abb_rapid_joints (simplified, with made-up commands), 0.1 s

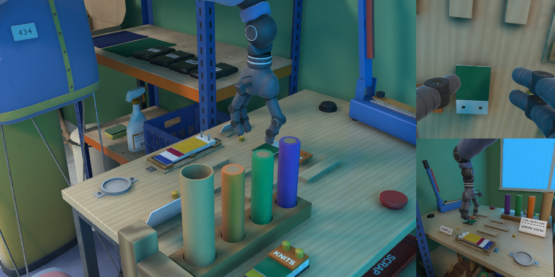R joints 110 -3 -114 82 -69 24 -1, 764 211 70, -2 -1 -100, -100 7 2, 62, tips 0 -43 176, 15 42 178, -15 42 178. Torso joints 630. Camera 1415 -709 603, -60 67 -44, 75 66 -2
MoveAbsJ [110.3,-3.2,-113.6,82.4,-68.7,23.9,-0.6], v10, fine, tool0;
g_MoveTo 61.8;
Set_thumb [0.0,-42.7,176.5];
Set_index [15.2,41.5,178.0];
Set_middle [-15.2,41.6,177.8];
Set_torso [630.4];

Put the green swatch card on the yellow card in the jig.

MoveAbsJ [109.5,-4.5,-114.7,79.5,-68.1,23.4,-2.4], v150, fine, tool0;
Set_thumb [0.0,-42.9,176.5];
Set_index [15.2,41.4,178.1];
Set_middle [-15.2,42.0,177.8];
